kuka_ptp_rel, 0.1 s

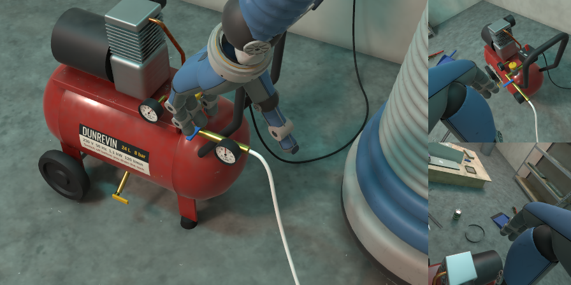R joints 115 18 0 103 -10 25 -8, 693 -390 705, 0 0 -100, 100 0 0, 154, tips 26 -17 196, 37 167 199, 7 168 200, -22 168 194. L joints 92 17 31 84 -23 -10 -46, 590 107 582, -26 7 -96, -52 83 20, 154, tips 27 17 196, 37 -167 198, 7 -168 200, -22 -168 194. Torso joints 241. Camera 831 934 1401, -16 -69 -71, -96 26 -4

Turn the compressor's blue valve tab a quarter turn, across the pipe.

END
